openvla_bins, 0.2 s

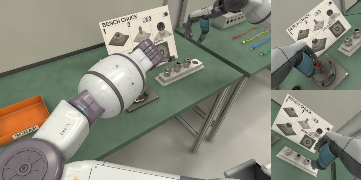R 279 -248 932, -3 72 69, -56 -59 58, 45, tips 21 25 153, 30 91 155, 6 91 154. L 2 -49 867, -6 67 74, 36 71 -61, 21, tips 21 -37 153, 30 -79 154, 6 -78 154. Camera 669, 3 -72 -69

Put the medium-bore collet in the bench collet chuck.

128 128 128 128 128 128 97 128 128 128 128 128 128 128 128 128 128 124 124 128 128 128 12 128 126 127 128 129 127 128 129 127
